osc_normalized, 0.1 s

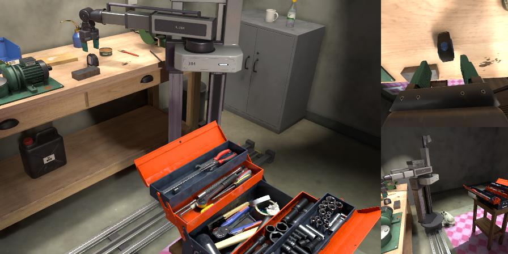R -130 -605 287, 0 0 -100, -76 65 0, 64. Base. Camera 1835 -116 950, -86 4 -51, 3 100 4

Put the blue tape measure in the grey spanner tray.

[-0.009, -0.002, 0.000, 0.000, 0.000, 0.000, -0.35, 0.000, 0.000, 0.000]
